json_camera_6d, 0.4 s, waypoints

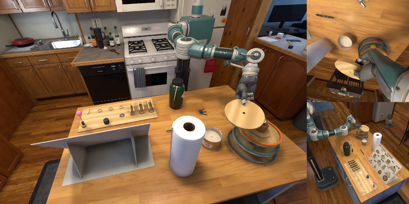R 397 10 620, -31 78 -54, 14 60 79, 7, tips 15 34 124, 23 57 125, 6 56 125, -10 43 56, -22 41 51. Base. Camera 667, -4 -77 -64
{"arm": {"position": [0.397, 0.010, 0.620], "rotation": [-0.941, -0.166, 0.294, 0.140, 0.601, 0.787], "gripper": 0.007, "thumb": [0.015, 0.034, 0.124], "index": [0.023, 0.057, 0.125], "middle": [0.006, 0.056, 0.125], "ring": [-0.010, 0.043, 0.056], "little": [-0.022, 0.041, 0.051]}, "base": [0.000, 0.000, 0.000]}

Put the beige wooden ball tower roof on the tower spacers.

{"arm": {"position": [0.481, 0.005, 0.620], "rotation": [-0.983, -0.086, 0.160, 0.039, 0.759, 0.650], "gripper": 0.000, "thumb": [0.016, 0.049, 0.119], "index": [0.023, 0.049, 0.123], "middle": [0.006, 0.050, 0.122], "ring": [-0.010, 0.044, 0.055], "little": [-0.021, 0.041, 0.051]}, "base": [0.000, 0.000, 0.000]}
